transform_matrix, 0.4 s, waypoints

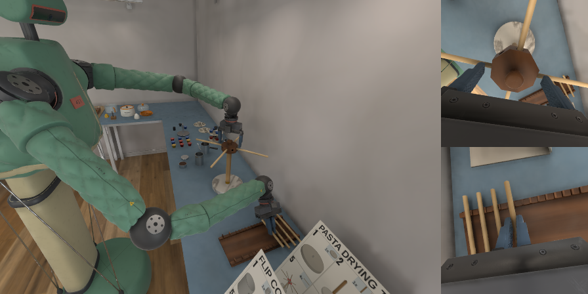R 914 -413 48, 9 -51 -85, -98 -18 0, 9. L 818 -16 299, 0 0 -100, 78 -63 0, 106. Base. Camera 534 -930 789, 22 85 -48, 97 -23 3
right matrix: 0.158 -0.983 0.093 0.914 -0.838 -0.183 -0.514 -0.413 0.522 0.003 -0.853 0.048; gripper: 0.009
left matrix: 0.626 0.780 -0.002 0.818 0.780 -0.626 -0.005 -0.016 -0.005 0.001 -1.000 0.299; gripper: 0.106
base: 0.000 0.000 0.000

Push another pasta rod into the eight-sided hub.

right matrix: 0.514 -0.824 0.239 0.776 -0.734 -0.567 -0.375 -0.361 0.444 0.017 -0.896 0.117; gripper: 0.000
left matrix: 0.626 0.780 -0.001 0.817 0.780 -0.626 -0.005 -0.017 -0.004 0.002 -1.000 0.299
